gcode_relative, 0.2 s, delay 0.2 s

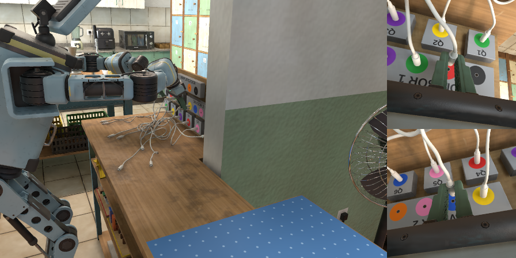R 662 -73 160, 45 1 -89, 0 100 1, 12. L 667 217 155, 58 0 -81, 0 100 -1, 12. Base. Camera 51 -1337 568, 44 83 -35, 89 -46 3

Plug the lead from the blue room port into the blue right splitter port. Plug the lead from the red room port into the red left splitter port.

T1 G91 G1 X7.7 Y-0.5 Z-0.4 A0.0 B0.0 C0.0 S6.0
T2 G91 G1 X7.7 Y0.8 Z-0.2 A0.0 B0.0 C0.0 S0.0
